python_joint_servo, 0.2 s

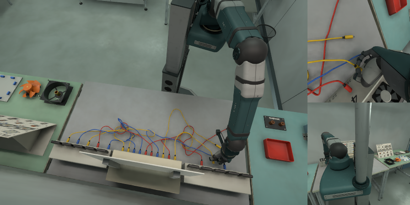R joints 64 76 68 21 -88, 305 -577 44, -45 -44 -77, 80 18 -57, 0, tips 16 36 106, 23 55 109, 7 45 63. Torso joints 867. Base. Camera 68 -780 943, -19 40 -90, 92 39 -1
arm.servo_j([1.117, 1.322, 1.186, 0.359, -1.539])
arm.gripper.move(0.000)
arm.move_thumb(0.016, 0.036, 0.106)
arm.move_index(0.023, 0.055, 0.109)
arm.move_middle(0.007, 0.045, 0.063)
torso.move(0.867)
base.move(0.000, 0.000, 0.000)

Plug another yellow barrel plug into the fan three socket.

arm.servo_j([1.120, 1.340, 1.131, 0.436, -1.453])
arm.move_thumb(0.018, 0.045, 0.102)
arm.move_index(0.020, 0.048, 0.104)
arm.move_middle(0.007, 0.045, 0.062)
